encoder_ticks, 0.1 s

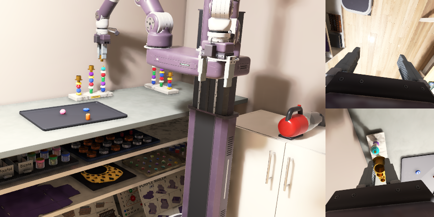R joints 93 41 19 73 1 48 -91, 40 -668 233, 1 1 -100, 3 100 1, 26. L joints 34 6 25 112 0 38 -34, 324 364 309, 0 0 -100, 0 100 0, 94. Torso joints 874. Base. Camera 1281 1111 534, -67 -69 -26, -72 69 5
3101,2516,2264,2875,2054,2594,1011,26,2433,2112,2328,3325,2050,2477,1662,94,874,0,0,2048

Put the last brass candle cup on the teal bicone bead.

3119,2549,2258,2845,2050,2590,989,0,2432,2112,2328,3324,2048,2477,1663,94,874,0,0,2048
